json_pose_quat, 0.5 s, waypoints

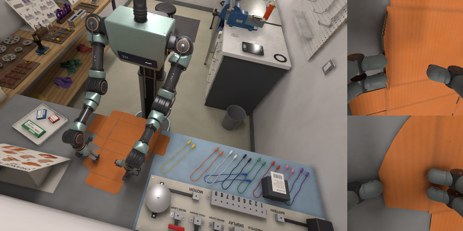R 616 -135 855, 8 13 -99, 2 99 13, 49, tips 0 -34 130, 12 32 131, -12 32 131. L 623 106 918, 0 -31 -95, -3 -95 31, 43, tips 0 33 129, 12 -27 129, -12 -27 129. Base. Camera 863 344 1914, -56 -7 -83, -27 96 10
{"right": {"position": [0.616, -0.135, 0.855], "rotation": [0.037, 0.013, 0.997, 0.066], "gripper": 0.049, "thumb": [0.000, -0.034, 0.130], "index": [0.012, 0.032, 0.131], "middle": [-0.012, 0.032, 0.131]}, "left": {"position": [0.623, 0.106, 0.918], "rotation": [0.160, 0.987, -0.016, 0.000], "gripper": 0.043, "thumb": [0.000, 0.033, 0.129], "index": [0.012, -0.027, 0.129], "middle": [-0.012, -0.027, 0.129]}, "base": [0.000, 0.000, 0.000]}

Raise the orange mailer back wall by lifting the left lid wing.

{"right": {"position": [0.616, -0.131, 0.853], "rotation": [0.036, 0.013, 0.997, 0.069], "gripper": 0.033, "thumb": [0.000, -0.028, 0.129]}, "left": {"position": [0.622, 0.102, 0.916], "rotation": [0.156, 0.988, -0.016, -0.002], "gripper": 0.048, "thumb": [0.000, 0.033, 0.130], "index": [0.012, -0.032, 0.132], "middle": [-0.012, -0.031, 0.131]}}
